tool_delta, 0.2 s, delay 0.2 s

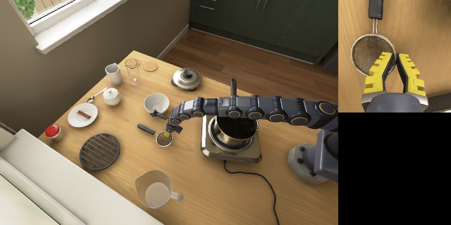R -5 718 382, -18 98 12, 53 0 85, 3. Camera 760, 0 82 57, 100 1 0

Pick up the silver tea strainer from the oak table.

R459487488490499544497
